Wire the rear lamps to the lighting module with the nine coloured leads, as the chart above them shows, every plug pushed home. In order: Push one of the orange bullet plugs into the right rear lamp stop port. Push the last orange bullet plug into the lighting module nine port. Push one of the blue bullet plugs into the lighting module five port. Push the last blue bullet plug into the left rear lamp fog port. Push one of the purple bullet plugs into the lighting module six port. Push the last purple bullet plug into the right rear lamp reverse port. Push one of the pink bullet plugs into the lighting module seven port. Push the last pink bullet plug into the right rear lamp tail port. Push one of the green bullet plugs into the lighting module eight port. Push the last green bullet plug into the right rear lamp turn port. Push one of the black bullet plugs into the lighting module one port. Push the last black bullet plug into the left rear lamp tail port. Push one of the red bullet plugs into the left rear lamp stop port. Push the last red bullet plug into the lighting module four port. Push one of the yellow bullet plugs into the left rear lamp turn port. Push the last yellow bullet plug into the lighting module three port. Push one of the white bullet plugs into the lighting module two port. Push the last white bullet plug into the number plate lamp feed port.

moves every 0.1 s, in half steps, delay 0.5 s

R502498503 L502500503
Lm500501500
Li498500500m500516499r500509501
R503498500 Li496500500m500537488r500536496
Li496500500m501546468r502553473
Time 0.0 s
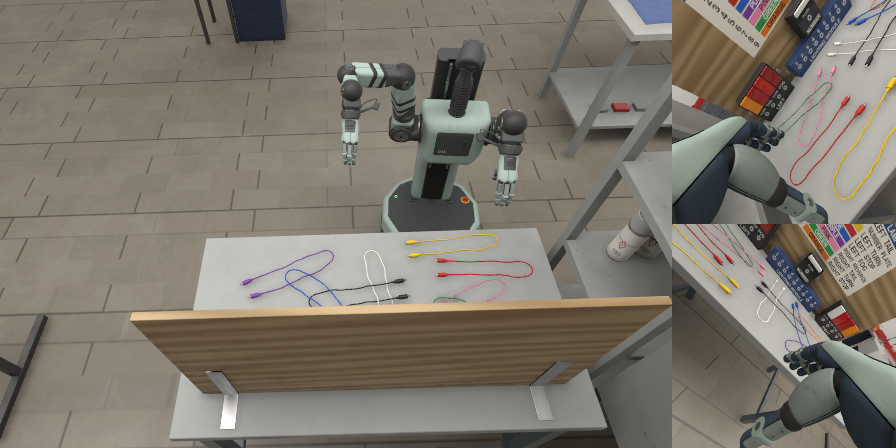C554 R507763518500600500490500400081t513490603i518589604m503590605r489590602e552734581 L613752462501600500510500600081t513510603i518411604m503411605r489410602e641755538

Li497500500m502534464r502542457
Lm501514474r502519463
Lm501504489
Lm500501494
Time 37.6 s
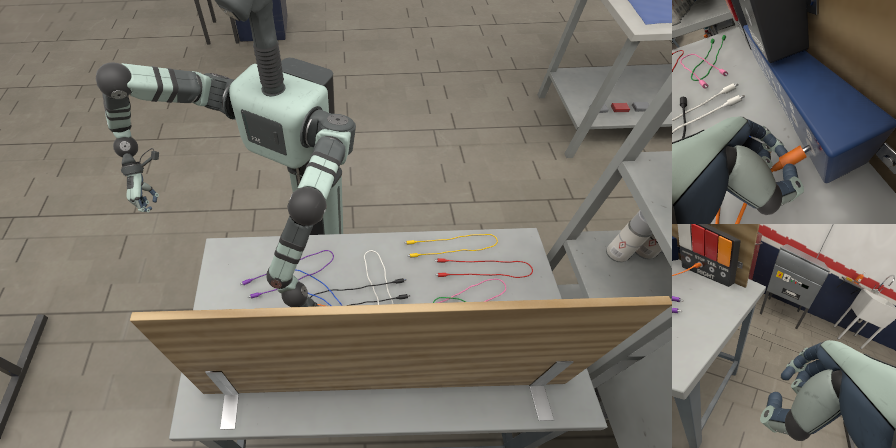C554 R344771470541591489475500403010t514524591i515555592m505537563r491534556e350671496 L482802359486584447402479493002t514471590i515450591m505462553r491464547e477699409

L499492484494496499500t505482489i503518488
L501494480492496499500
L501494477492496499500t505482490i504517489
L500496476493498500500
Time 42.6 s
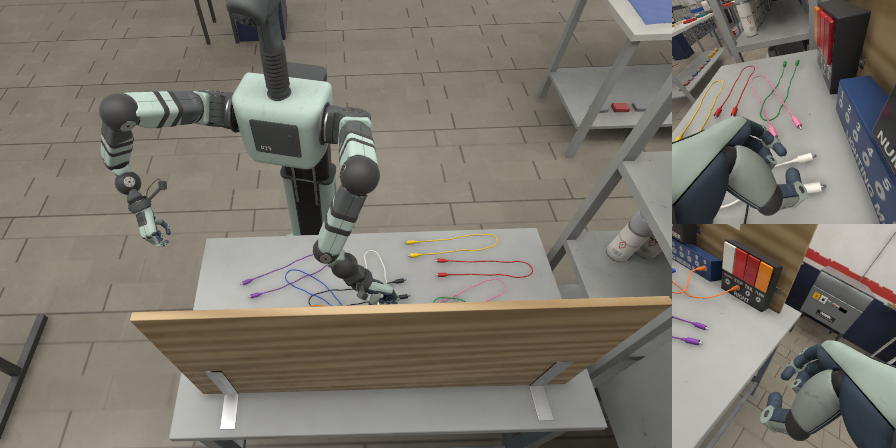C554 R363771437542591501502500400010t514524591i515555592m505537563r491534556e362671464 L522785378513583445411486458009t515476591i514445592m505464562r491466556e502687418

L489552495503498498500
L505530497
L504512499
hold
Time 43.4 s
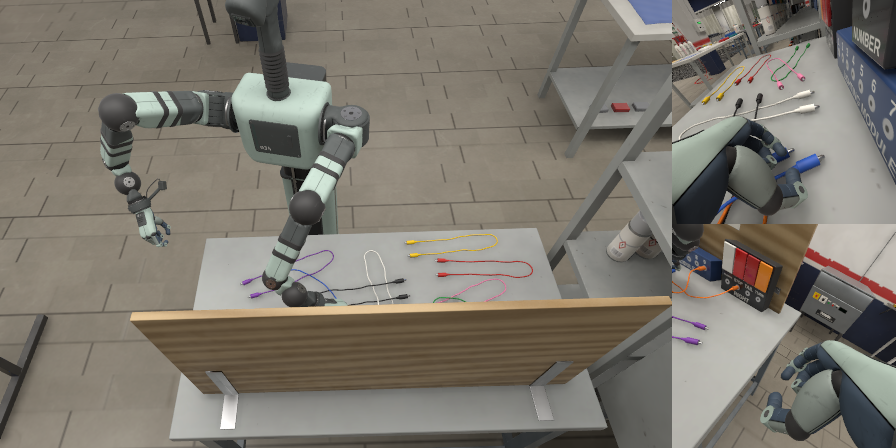C554 R363771437542591501502500400010t514524591i515555592m505537563r491534556e362671464 L497804377527586456414500449009t515476591i514445592m505464562r491466556e476715421

hold
L506498501
hold
hold
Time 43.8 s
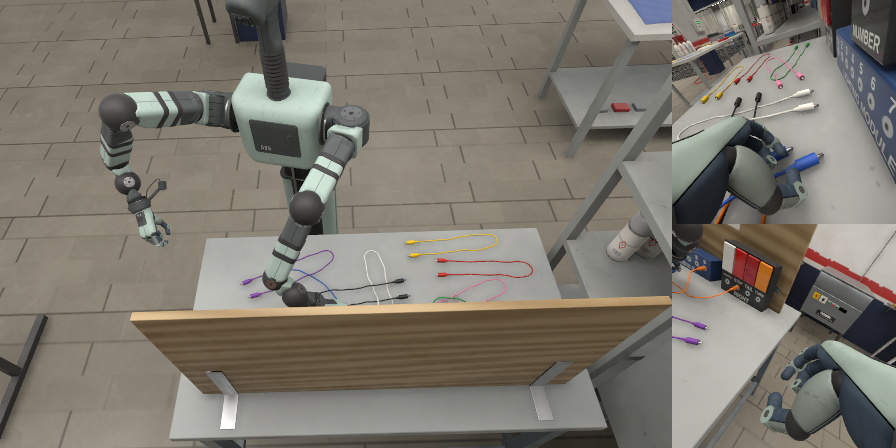C554 R363771437542591501502500400010t514524591i515555592m505537563r491534556e362671464 L496804376526586456414500449009t515476591i514445592m505464562r491466556e475715421

hold
L506500501501500502500t500498500i500503500
L508502497508502504500t500497499i501504499r500500499
L510502493512504506500t500500499i500501500
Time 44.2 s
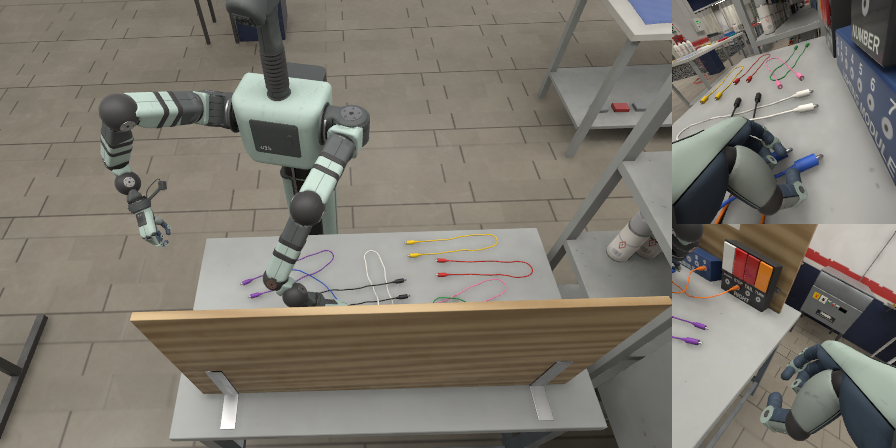C554 R363771437542591501502500400010t514524591i515555592m505537563r491534556e362671464 L497804376526586456414500449009t515476591i514445592m505464562r491466556e476715421

L510502493513506508500t500500499i500502499
L509502491513506508500t501496498i501506497m500500498r500500499
L509504491515506507500t500500501i500501500m500499500r500500501
L509504491515506507500t500499500i500501500r500500501
L509504491513504508500t499501501i499497501m500500501
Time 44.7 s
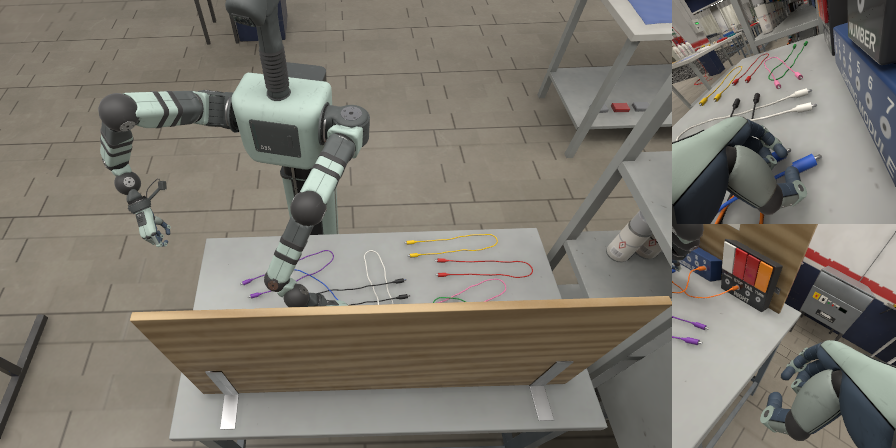C554 R363771437542591501502500400010t514524591i515555592m505537563r491534556e362671464 L498805375524588460413500450006t515474590i515447591m505464562r491466555e477715420

L511504492513504508500t500500501i500498501
L511504492513506508500
L511504492513506508500
L508504494512504506500
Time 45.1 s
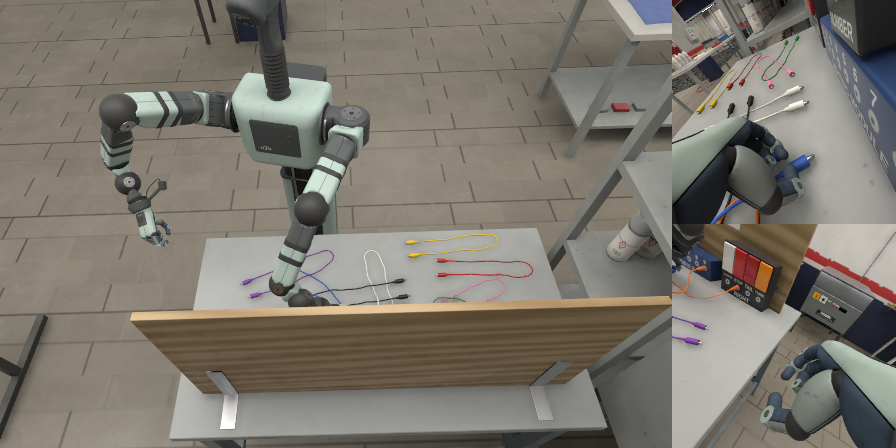C554 R363771437542591501502500400010t514524591i515555592m505537563r491534556e362671464 L499806373518593468411501454004t515473590i515450591m505463562r491466556e479715419

L506506498
L503508500
L502510503
L502508503
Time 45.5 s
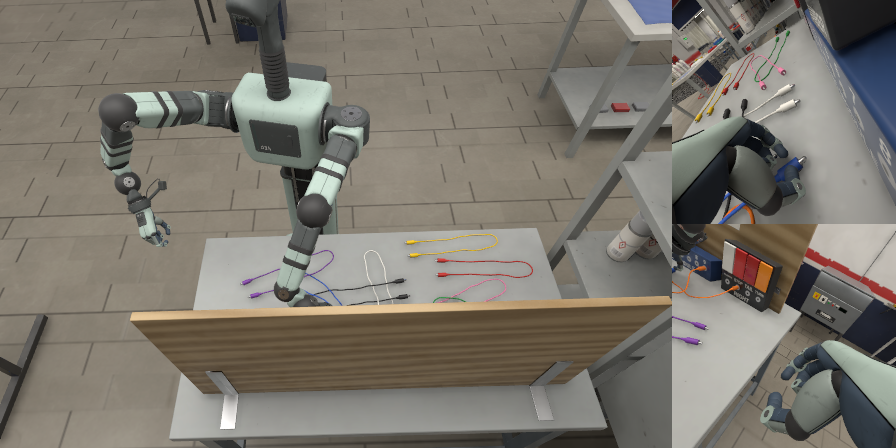C554 R363771437542591501502500400010t514524591i515555592m505537563r491534556e362671464 L500807372512596475410500457005t515473591i515448592m505463562r491466556e480716419

L503508500
L504508502
L505510504
L504508502
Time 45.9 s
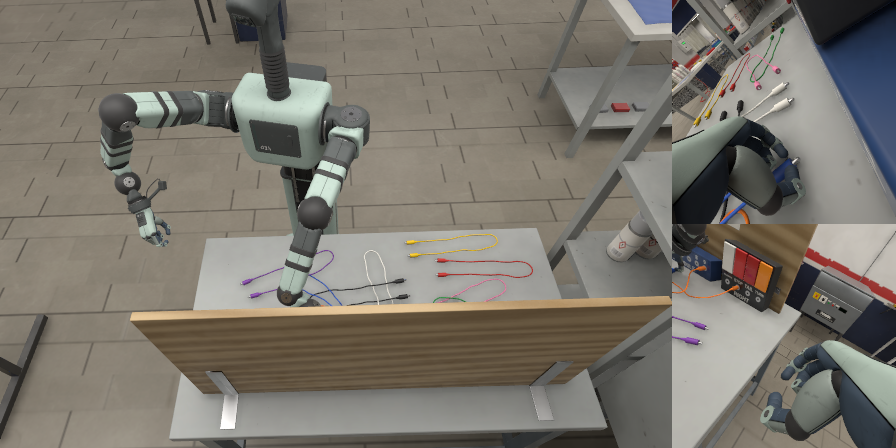C554 R363771437542591501502500400010t514524591i515555592m505537563r491534556e362671464 L500809371510597480409500458005t515473591i515448592m505464562r491466556e480719419

L502498503
hold
Lm499500501
Lm500500501
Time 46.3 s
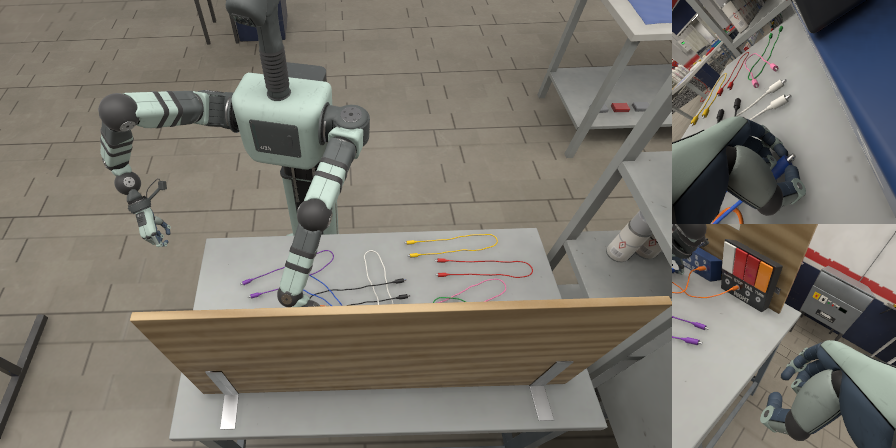C554 R363771437542591501502500400010t514524591i515555592m505537563r491534556e362671464 L500811371510597479409500458005t515473591i515448592m506464562r491466556e480722420

hold
hold
Lt500499500i500501500
Lt500496500i500505500
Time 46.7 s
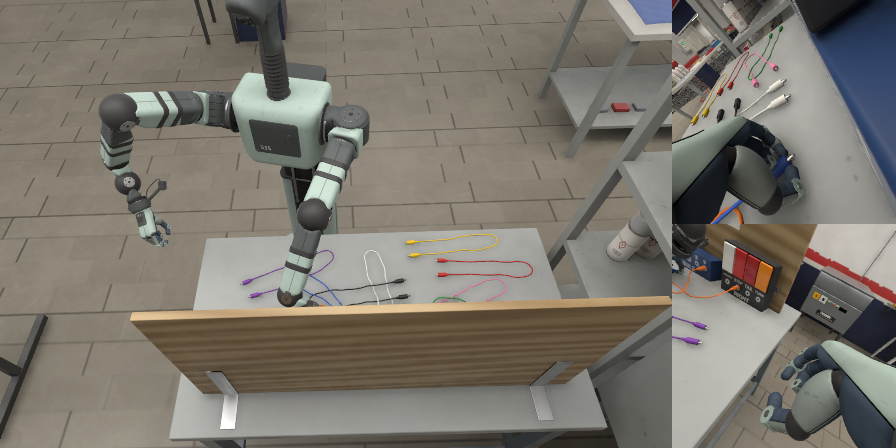C554 R363772437542591501502500400010t514524591i515555592m505537563r491534556e362671464 L500811371510597480409500458005t515473591i515448592m505464562r491466556e480722420

Lt500495500
Lt500500499i500501499
Lt500498498i500503498m500500499r500500499
Lt500495496i501505496m500500497r500500497
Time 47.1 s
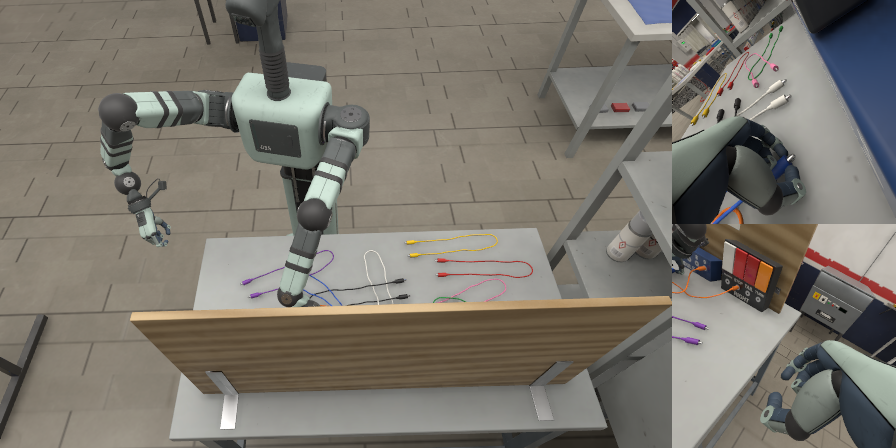C554 R363771437542591501502500400010t514524591i515555592m505537563r491534556e362671464 L500811371510597479409500458005t515473591i515448592m506464562r491466556e480722420

Lt501493497i501506497
Li501506497m500500497r500500497
Lm500500497
L497496502r500500498
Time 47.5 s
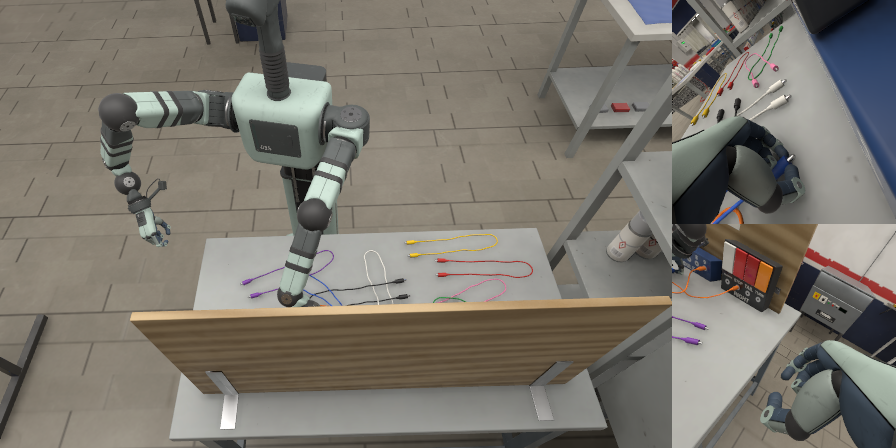C554 R363771437542591501502500400010t514524591i515555592m505537563r491534556e362671464 L500811371510597479409500458004t515473591i515449592m506464562r491466556e480722420

L487492502m500500497r500500498
L480494499
L479496498m500500497r500499498
L480498499
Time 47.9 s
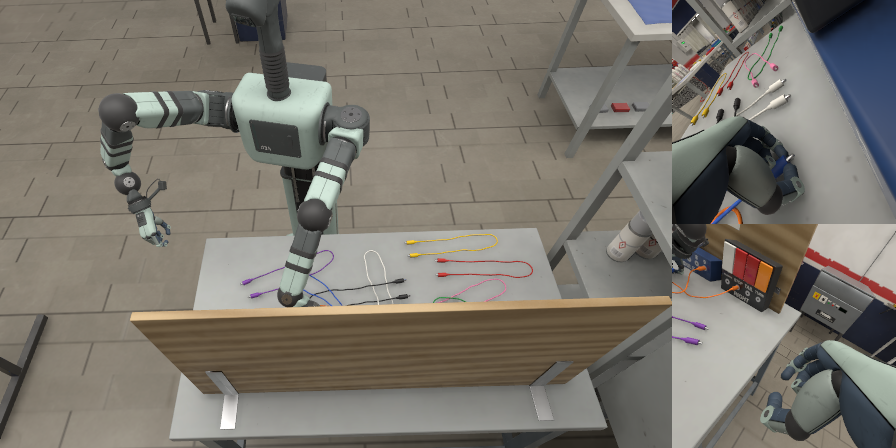C554 R363771437542591501502500400010t514524591i515555592m505537563r491534556e362671464 L500811371510597479409500458002t515472590i515450591m506464559r491466552e480722420

L481498501
L484500501m500499499r500499498
L487502502
L494502502
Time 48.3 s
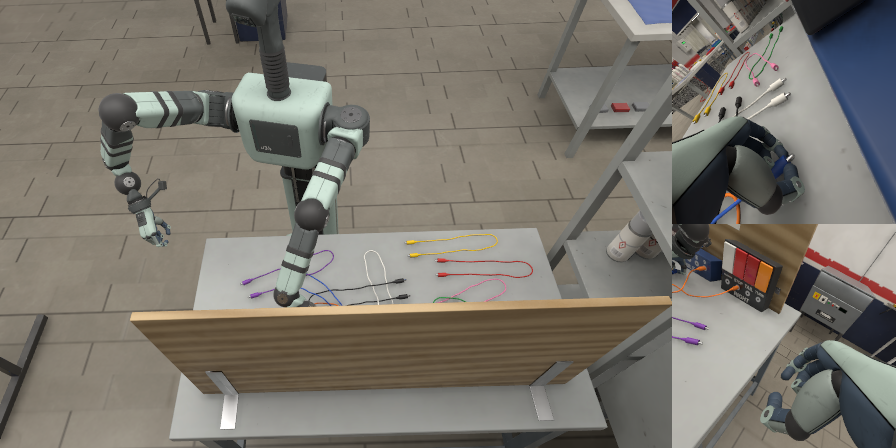C554 R363771437542591501502500400010t514524591i515555592m505537563r491534556e362671464 L497810370510597479409500458002t515472590i515450591m506464555r491466550e478723421

hold
hold
hold
hold
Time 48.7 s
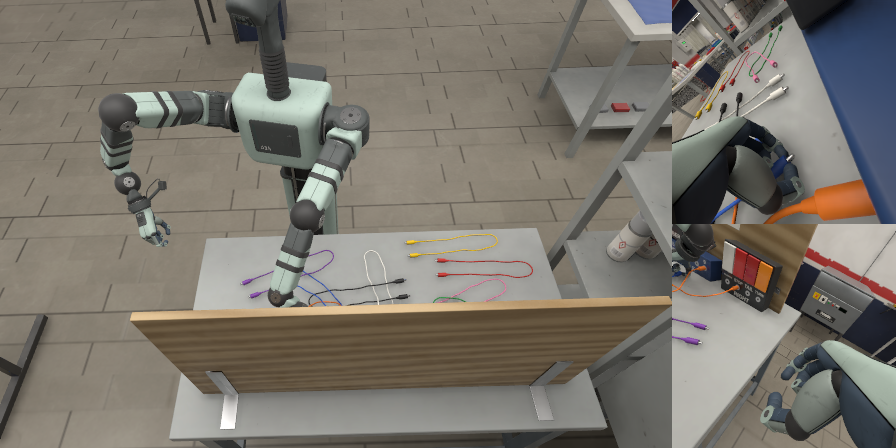C554 R363771437542591501502500400010t514524591i515555592m505537563r491534556e362671464 L492810369510597479409500458003t515472590i515450591m506463553r491465548e474727423

hold
L502498506
hold
hold
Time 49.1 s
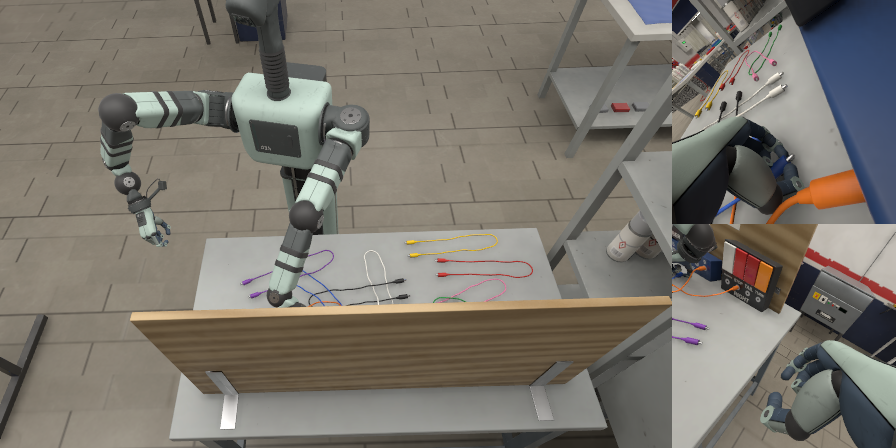C554 R363771437542591501502500400010t514524591i515555592m505537563r491534556e362671464 L492811369510597479409500458003t515472590i515450591m506463553r491465547e474728424

L503498505
Lr500499500
Lt500497498i500503498m500500502r500500502
Lt500502500i500498500m500501506r500502505
Lt499505501i499495501m500501507r500501506
L503498505i499495501m500501506
Lt500504500m500500504r500500504
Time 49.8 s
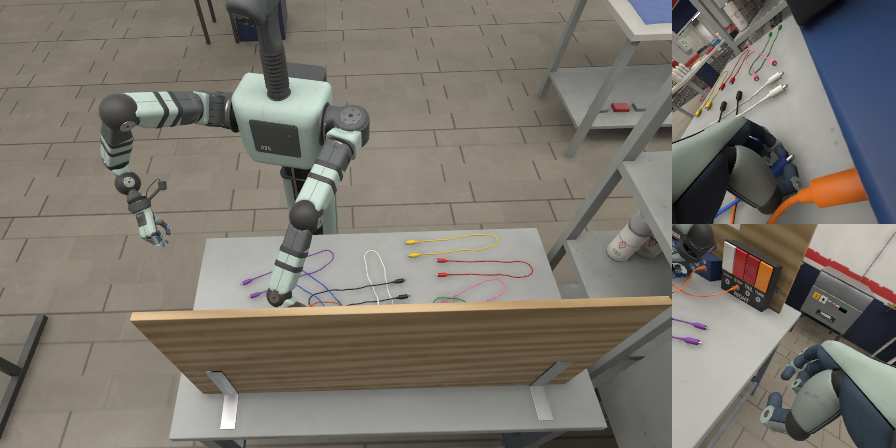C554 R363771437542591501502500400010t514524591i515555592m505537563r491534556e362671464 L492811369510597479409500458003t515472590i515450591m506463553r491465547e474728424

Li500499500
hold
L504498509
L504496524
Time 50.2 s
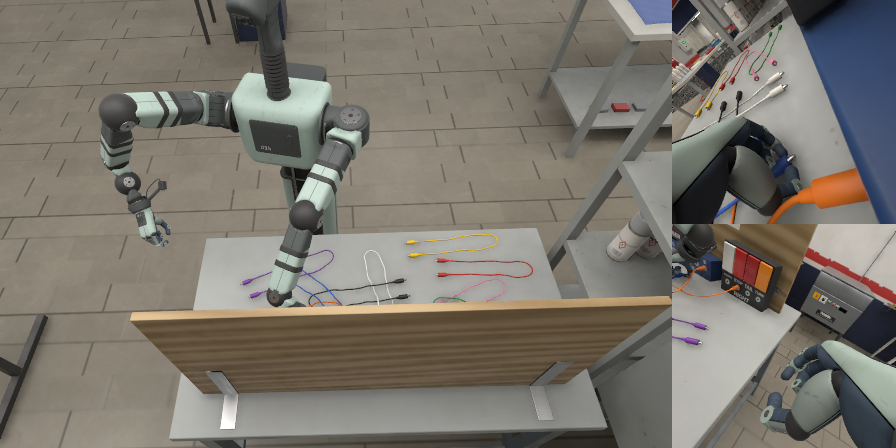C554 R363771437542591501502500400010t514524591i515555592m505537563r491534556e362671464 L492810369510597479409500458007t514475591i515447592m506464559r491466552e474728424

L504492541
L500484552490500497500t500499500
L492478552483500493500
L489478530472500488500
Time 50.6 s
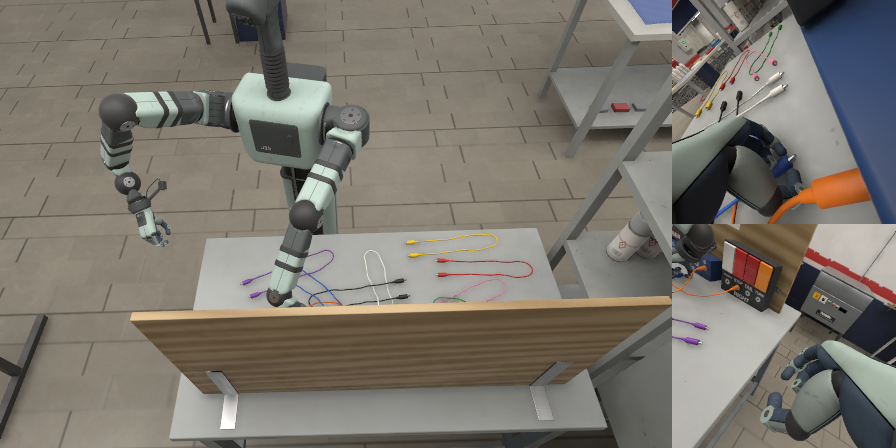C554 R363771437542591501502500400010t514524591i515555592m505537563r491534556e362671464 L492810369510597479409500458011t515477590i514445592m506464562r491466555e474728424

L486482505467500484500
L488486489471500486500
L489490488479500491500
L497494492
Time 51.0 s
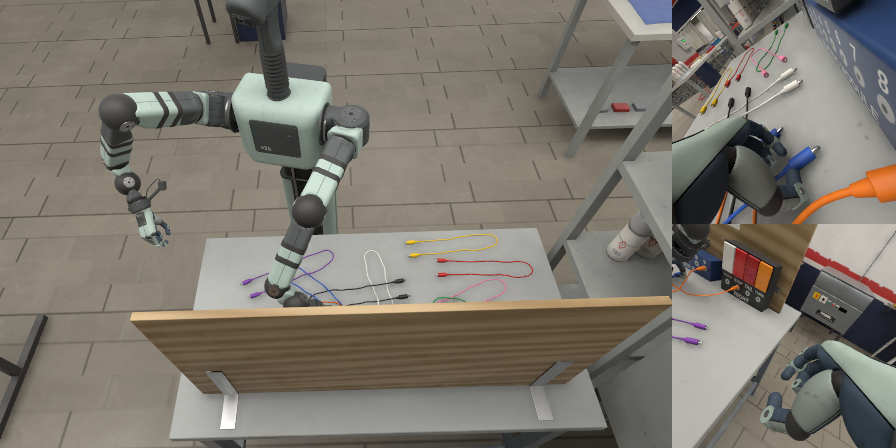C554 R363771437542591501502500400010t514524591i515555592m505537563r491534556e362671464 L492809377511596475409500458010t515477590i514445592m506464562r491466556e477718420

L502496499496500498500
L504498502
hold
hold
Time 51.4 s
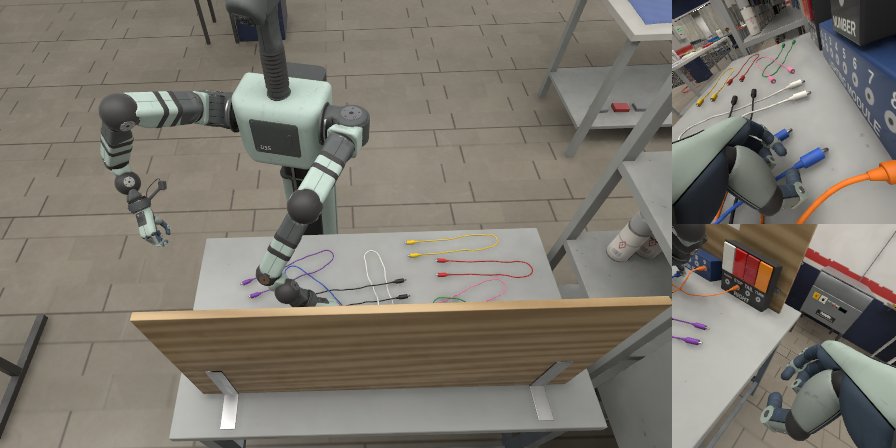C554 R363772437542591501502500400010t514524591i515555592m505537563r491534556e362671464 L489805377520587455409500458010t515477590i514445592m506464562r491466556e473715422

hold
L501500502
L503500500
L503500500
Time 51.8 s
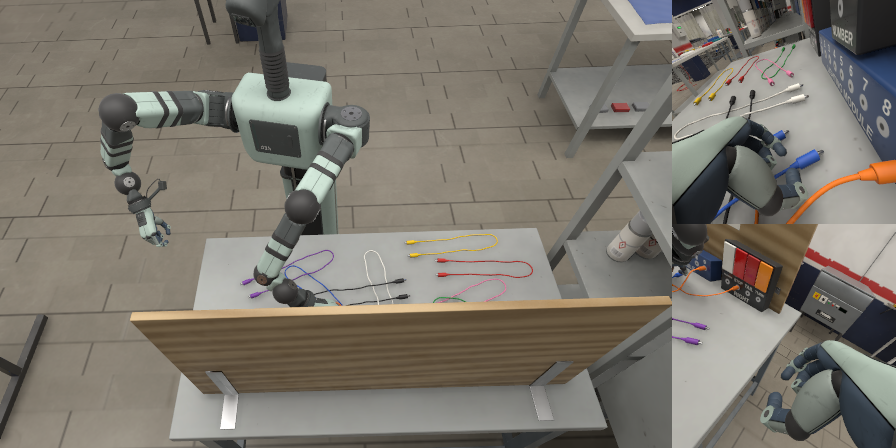C554 R363771437542591501502500400010t514524591i515555592m505537563r491534556e362671464 L488804376521586453409500458010t515477590i514445592m506464562r491466556e472715422

hold
hold
hold
hold
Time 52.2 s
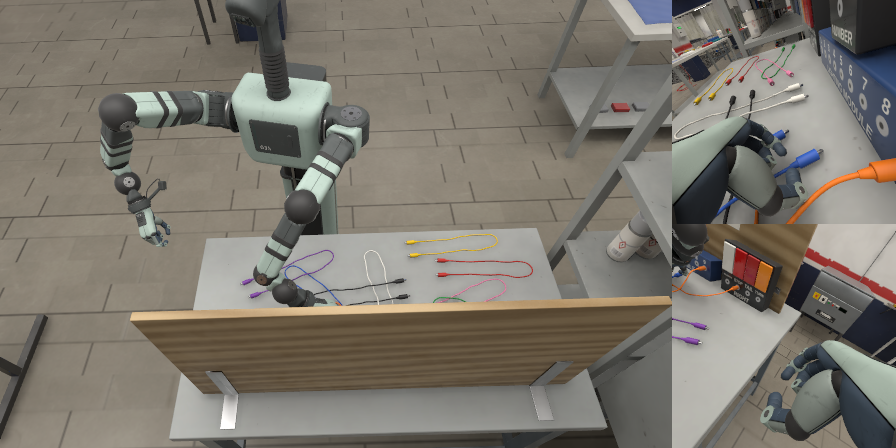C554 R363771437542591501502500400010t514524591i515555592m505537563r491534556e362671464 L488804376521586453409500458010t515477590i514445592m506464562r491466556e472716422

Lt500498500i500502500
L507502500t500499500i500502499
L509504496t500497499i501504498m500500499r500500499
L511506495500502500500t500498500i500502500m499500500r500501500
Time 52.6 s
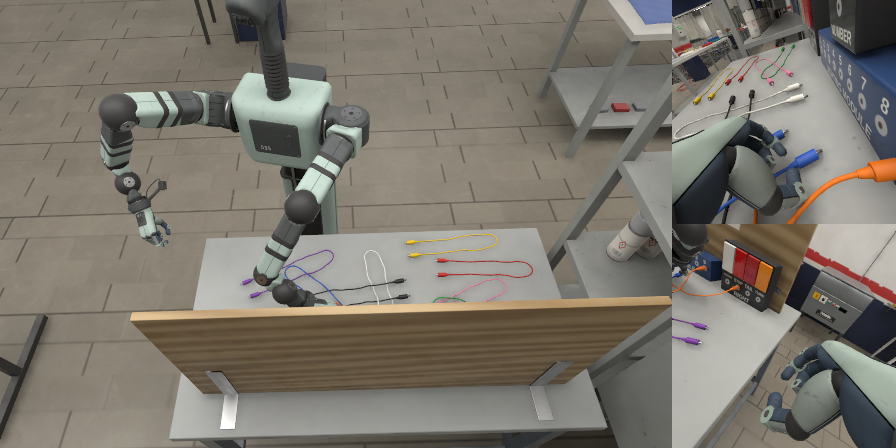C554 R363771437542591501502500400010t514524591i515555592m505537563r491534556e362671464 L488805376521586453409500458010t515477590i514445592m506464562r491466556e472716422

L509504496t500499500i500501500
L511504495500502500500t500497499i500503499m500500498r500500498
L511504495498502501500t500501500i500500501m500500501r500499500
L511506495498504501500t500499500i500502500m500499500
L509506496t500501501i500498501m500499501r500500501
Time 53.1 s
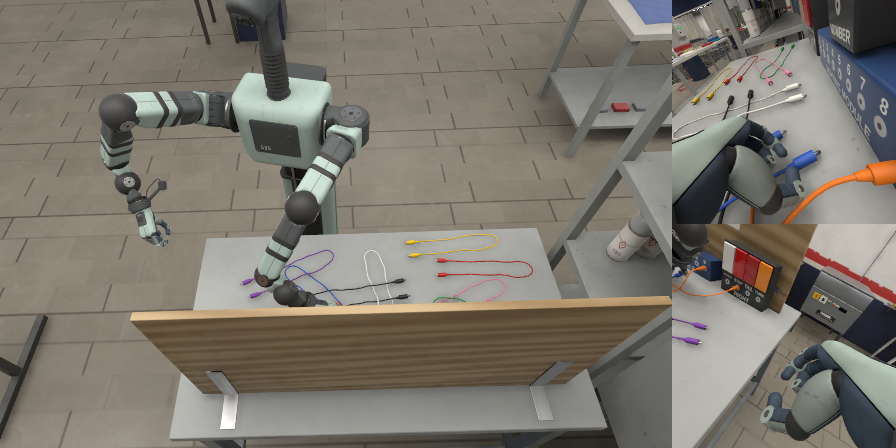C554 R363771437542591501502500400010t514524591i515555592m505537563r491534556e362671464 L489806375521586453409500459006t515474590i515448591m505464562r491466555e473717422

L509506496i500499500
L508506497m500500501
L506508501
L504508502
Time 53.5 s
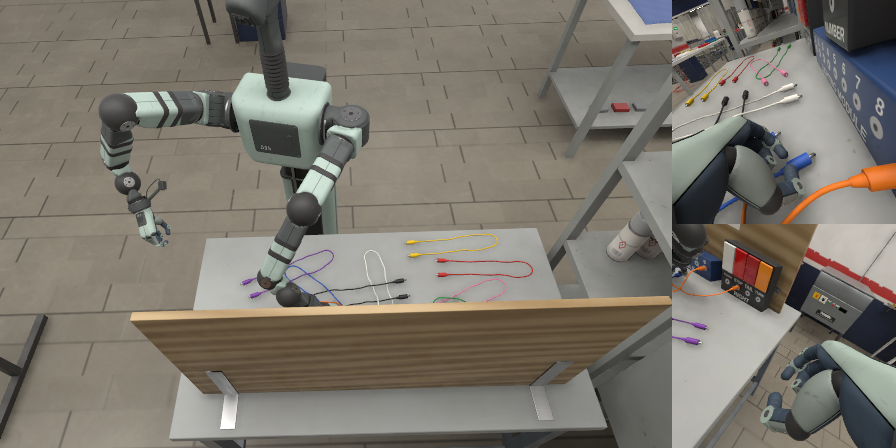C554 R363771437542591501502500400010t514524591i515555592m505537563r491534556e362671464 L491807374520586453408499460004t515473590i515449591m505464562r491466555e473718422

L503508500
L501508502
L502510503
L504508502
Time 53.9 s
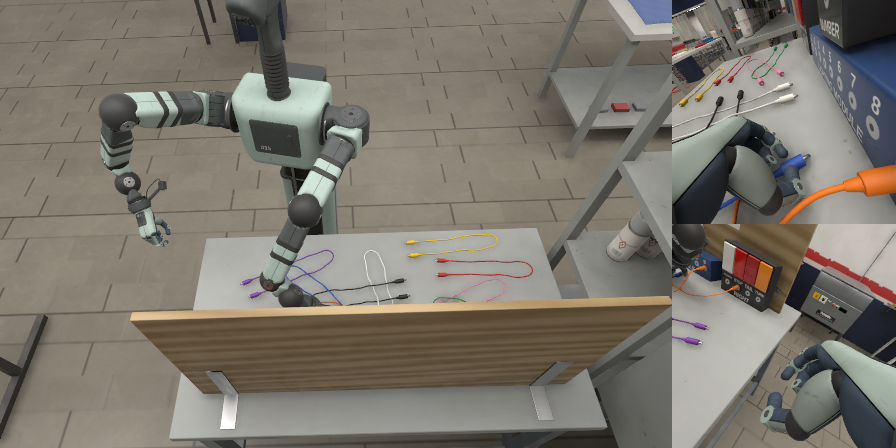C554 R363771437542591501502500400010t514524591i515555592m505537563r491534556e362671464 L492808372520586452408499461006t515474591i515448592m505463562r491466555e474719422

L502498503
hold
hold
hold
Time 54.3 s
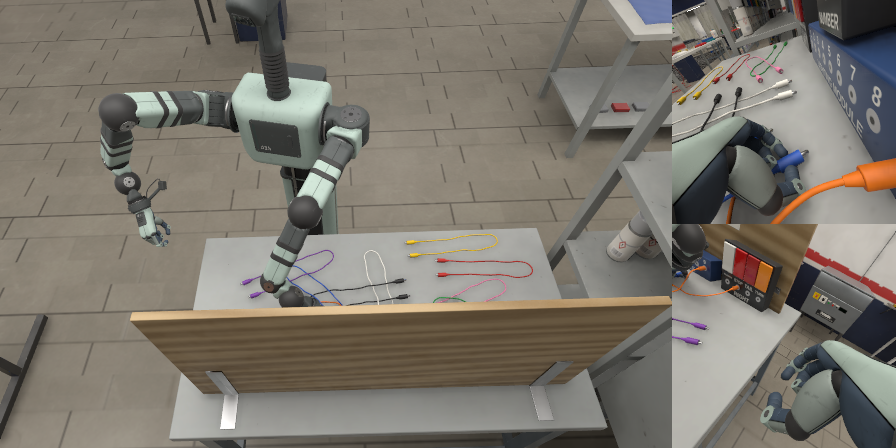C554 R363771437542591501502500400010t514524591i515555592m505537563r491534556e362671464 L492810372520586452408499461006t515474591i515448592m505463562r491466555e474721422

hold
hold
hold
Lt500496500i500504500
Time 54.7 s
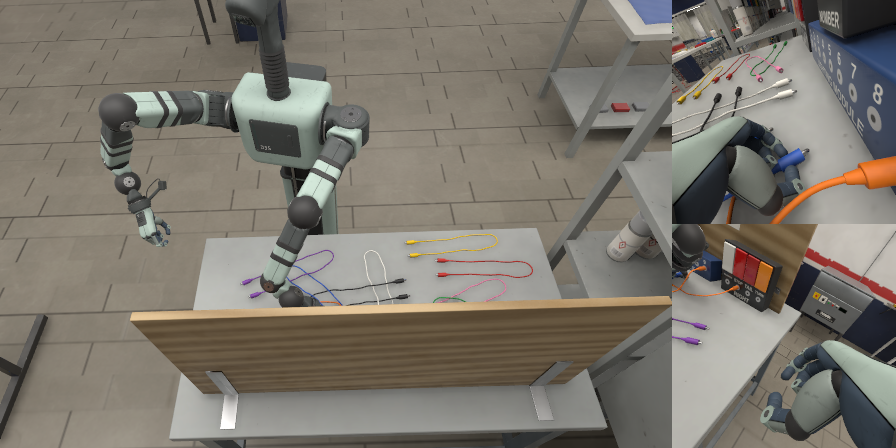C554 R363771437542591501502500400010t514524591i515555592m505537563r491534556e362671464 L492810372520586452408499461006t515474591i515448592m505463562r491466555e474722422

Lt500495500i501505500
L504498502t499500500i501505500
Lt500497498i500503498
Lt501491495i501508495m500500497r500500498
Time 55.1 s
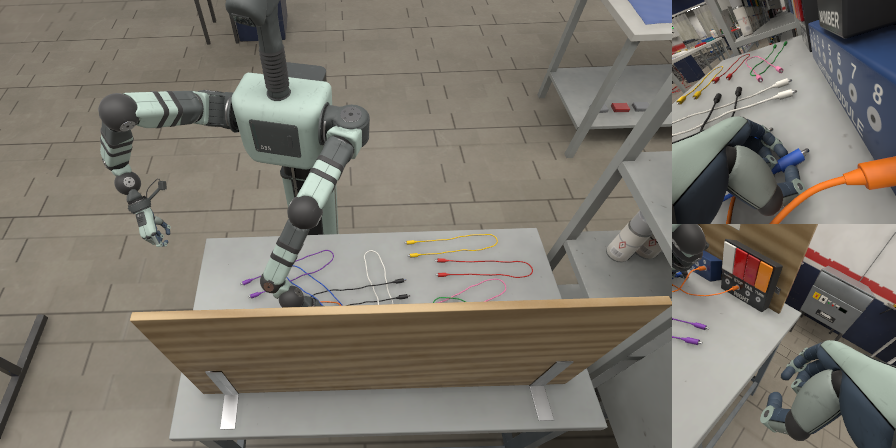C554 R363771437542591501502500400010t514524591i515555592m505537563r491534556e362671464 L492810372520586452408499461006t515474591i515448592m505463562r491466555e474722422

Lt502486493i502511493
Lr500500498
Lm500500497r500500498
Lr500500498
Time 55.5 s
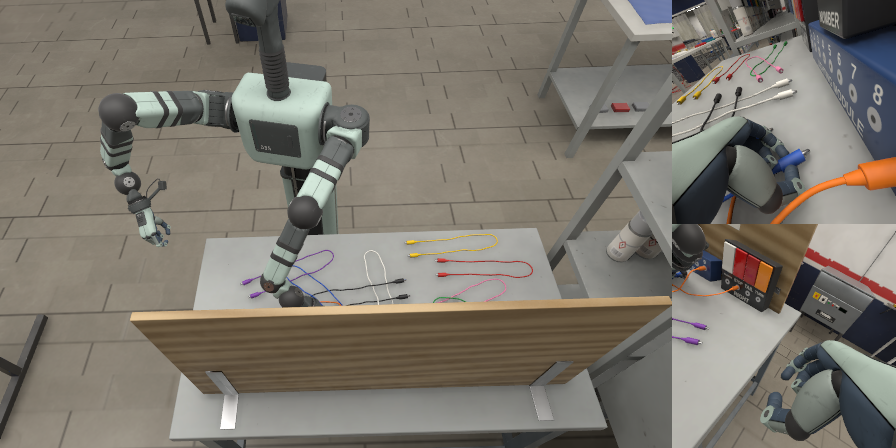C554 R363771437542591501502500400010t514524591i515555592m505537563r491534556e362671464 L492810372520586452408499461004t514473591i516450592m505463562r491466555e474722422

Lm500500497r500500498
Lm500500497r500500498
hold
Lm500500498r500499498
L501482502t502483490i503515490m500499498r500499498
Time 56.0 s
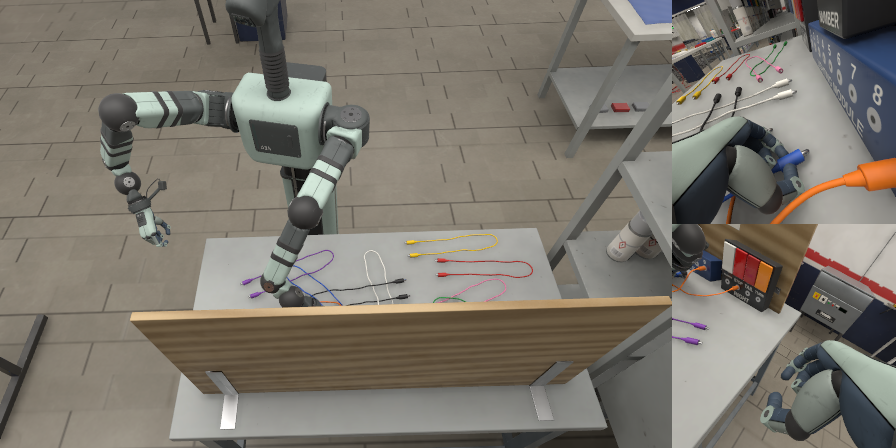C554 R363771437542591501502500400010t514524591i515555592m505537563r491534556e362671464 L492810372520586452408499461002t515471590i515451591m505463559r491466553e474721422

L501456502499502498500t502482489i503516489r500499498
L499428508494510499500i504517489r500499498
L494406519490524500500t503482489m500500499
L487398524483540500500r500499499
L486406525474556501500
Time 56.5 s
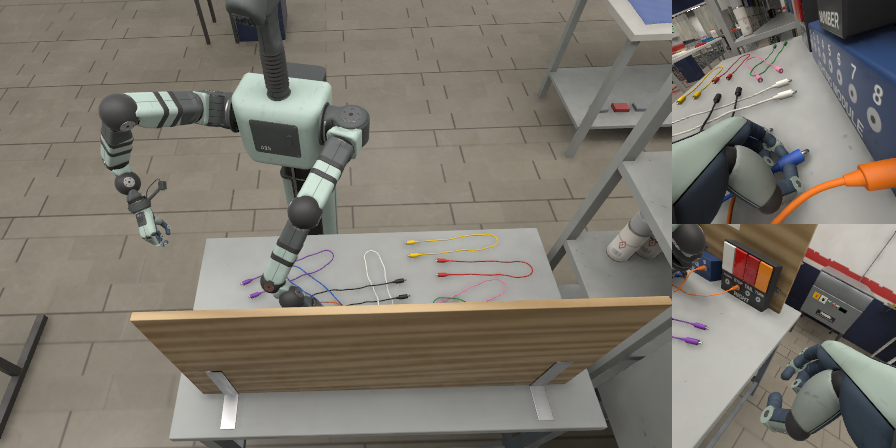C554 R363771437542591501502500400010t514524591i515555592m505537563r491534556e362671464 L492810372520586453408499461002t515471590i515451591m505463554r491465549e474721422

L482418523470566506500
L479424519471568511500
L480426514470568513500
L481426511473570517500
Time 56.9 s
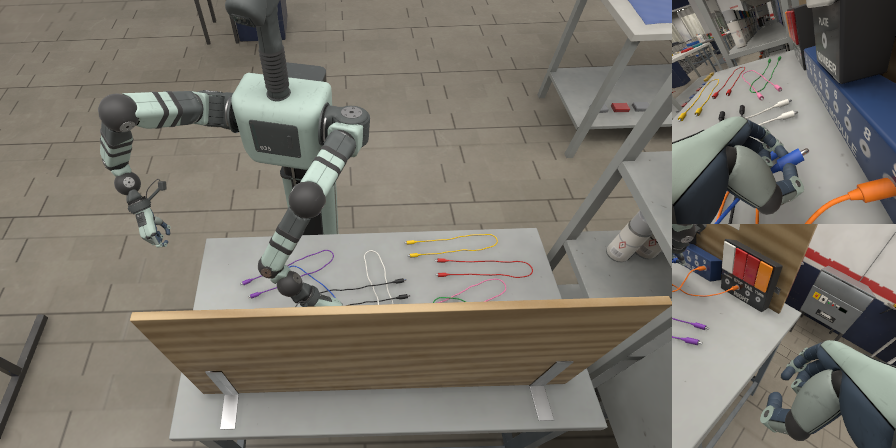C554 R363771437542591501502500400010t514524591i515555592m505537563r491534556e362671464 L490792374512582444403498476002t515471590i515451591m505462553r491464547e478699420

L484434511478562518500
L492450510484544516500
L499466508489530512500
L497474507492526510500
